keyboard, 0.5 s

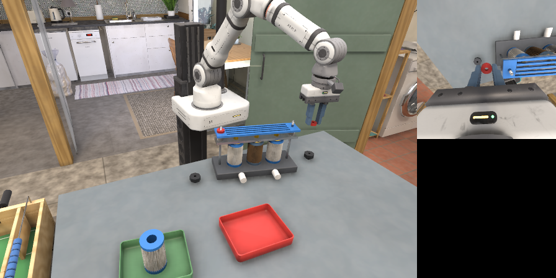R 351 393 784, -1 100 0, -99 -1 -16, 25. Camera 583, 0 51 86, 100 0 0

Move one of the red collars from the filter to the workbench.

> d31 f105 s5 x24
